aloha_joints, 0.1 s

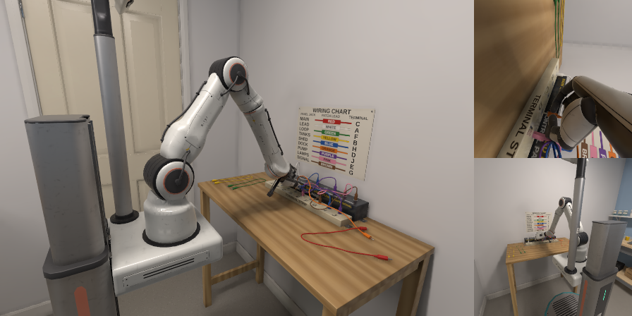R joints -7 29 120 -27 -44 -36, 729 151 57, 82 -14 -55, 17 98 0, 0, tips 23 53 155, 28 79 158, 9 64 89, -14 61 79, -32 60 72. Torso joints 556. Base. Camera -81 -642 472, 48 84 -24, 87 -50 1
[-0.119, 0.514, 2.100, -0.472, -0.776, -0.632, 0.00, 0.023, 0.053, 0.155, 0.028, 0.079, 0.158, 0.009, 0.064, 0.089, -0.014, 0.061, 0.079, -0.032, 0.060, 0.072, 0.556, 0.000, 0.000, 0.000]

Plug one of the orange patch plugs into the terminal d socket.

[-0.121, 0.502, 2.102, -0.478, -0.767, -0.627, 0.00, 0.025, 0.059, 0.152, 0.028, 0.071, 0.154, 0.009, 0.064, 0.089, -0.014, 0.061, 0.080, -0.030, 0.059, 0.073, 0.556, 0.000, 0.000, 0.000]
